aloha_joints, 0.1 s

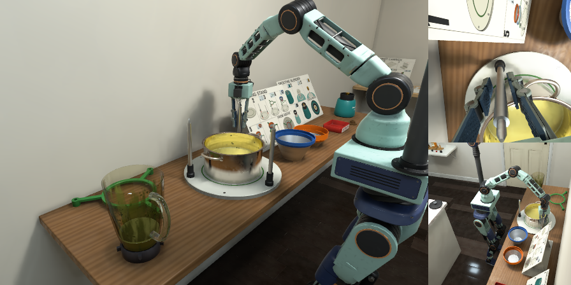R joints -7 50 -25 77 23 58 -133, 619 -83 150, 0 1 -100, -94 -34 0, 31. Torso joints 428. Base. Camera -152 932 564, 63 -68 -37, -74 -67 0
[-0.114, 0.880, -0.429, 1.346, 0.401, 1.007, -2.315, 0.22, 0.428, 0.000, 0.000, 0.000]

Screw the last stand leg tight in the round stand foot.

[-0.112, 0.879, -0.426, 1.346, 0.399, 1.006, -2.329, 0.22, 0.428, 0.000, 0.000, 0.000]
